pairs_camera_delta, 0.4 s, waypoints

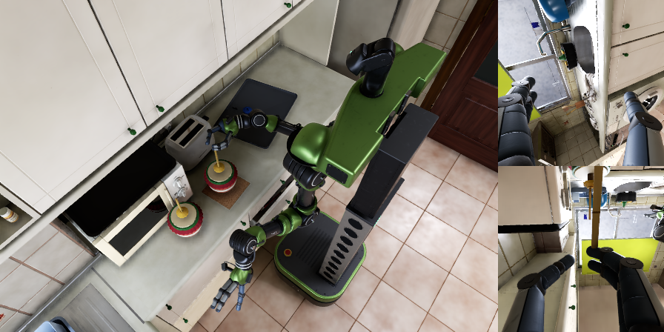R -155 -91 1453, -61 69 -38, 79 54 -30, 18, tips 0 -18 145, 12 16 146, -12 17 146. L -72 487 1212, -39 91 -16, 47 34 81, 126, tips 0 75 145, 12 -74 147, -12 -74 147. Base. Camera 2382, -5 -53 -84

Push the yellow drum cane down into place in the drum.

R: position x=+2 y=+6 z=+8 rotation rx=+0.5 ry=+0.1 rz=-0.1 grip=+1 thumb thumb_x=+0 thumb_y=+0 thumb_z=+0 index index_x=+0 index_y=+2 index_z=+1 middle middle_x=+0 middle_y=-1 middle_z=+0 | L: position x=-1 y=+0 z=+0 | base forward=+0 left=+0 turn_left=+0.0
